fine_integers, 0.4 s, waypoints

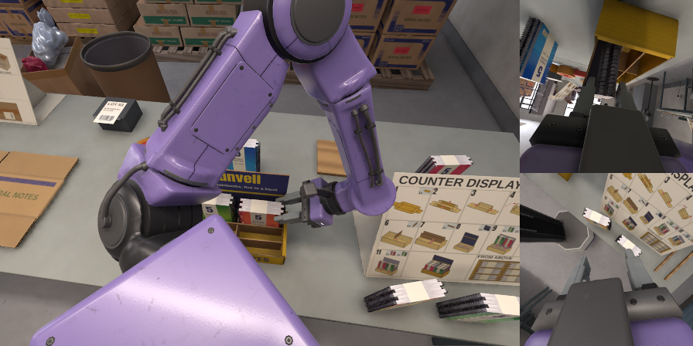R 431 -205 400, -1 39 -92, 100 6 2, 60. L 301 231 144, -49 56 -67, -70 -71 -8, 37. Base. Head 52 55. Camera 94 56 683, 36 45 -82, 78 -62 0
43055,-20536,40007,-19379,-20691,-4083,6010,30063,23090,14424,-23944,9264,10147,3661,0,0,0,9020,9611

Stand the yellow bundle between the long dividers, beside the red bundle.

42846,-14570,29477,-13732,-25000,-2523,6010,30465,22755,14875,-23932,9248,10159,3659,0,0,3,9013,9607
